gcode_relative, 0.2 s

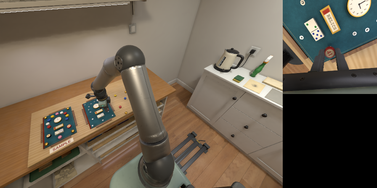R 533 63 60, 0 0 -100, 91 -40 0, 24. Base. Camera 0 105 699, 58 -39 -72, -56 -83 0

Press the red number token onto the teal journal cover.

G91 G1 X0.2 Y-0.7 Z-4.2 A0.0 B0.0 C-0.4 S0.0
